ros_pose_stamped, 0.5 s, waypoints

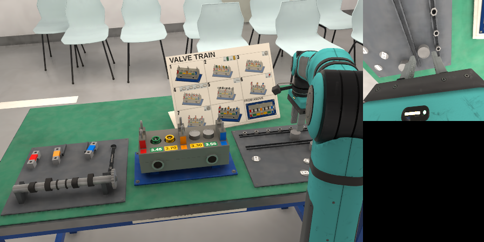R 724 -150 848, 0 0 -100, 99 11 0, 41. Camera -269 224 1500, 85 3 -53, 0 -100 -5
pose: {position: {x: 0.7237, y: -0.1500, z: 0.8482}, orientation: {x: 0.669, y: 0.744, z: 0.000, w: 0.000}}
gripper: {position: 0.0412}

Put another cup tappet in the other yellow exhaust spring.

pose: {position: {x: 0.7248, y: -0.1498, z: 0.8121}, orientation: {x: 0.669, y: 0.743, z: 0.000, w: 0.000}}
